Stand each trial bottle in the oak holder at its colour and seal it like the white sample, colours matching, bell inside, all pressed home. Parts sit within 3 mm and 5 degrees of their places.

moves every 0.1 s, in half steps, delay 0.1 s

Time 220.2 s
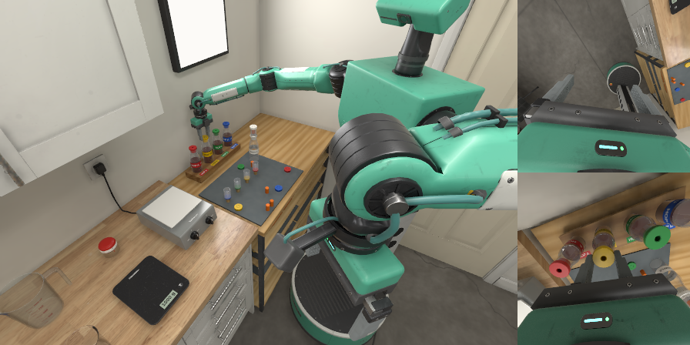C540 R426692547501600500563500577039e516615561 L528595292501600500470500595110e622538291

hold
R503502497
R501510496
R503508497
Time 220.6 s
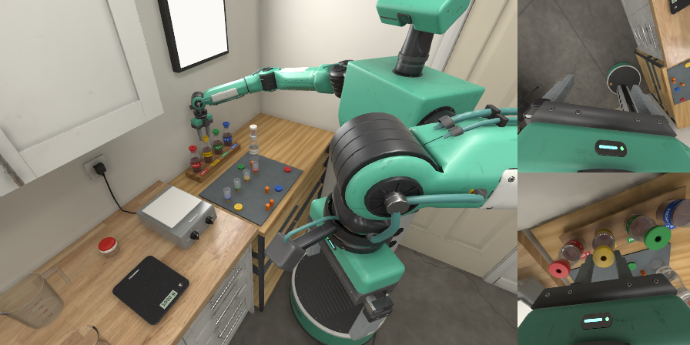C540 R426693547501600500563500577039e516615561 L528595292501600500470501595110e622538291

R504502499
hold
hold
hold
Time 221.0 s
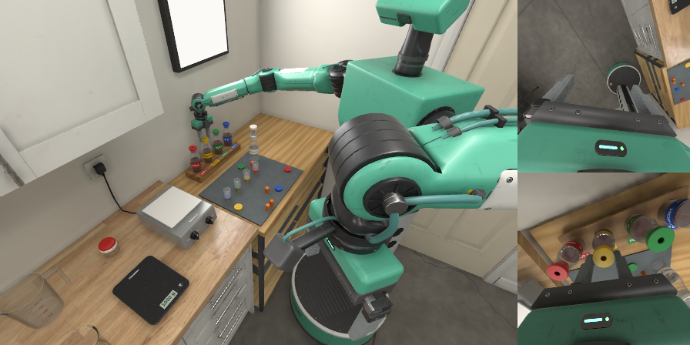C540 R426694547501600500563500577039e516616561 L528595292501600500470501595110e622538291

hold
R502498499500500500512
hold
hold
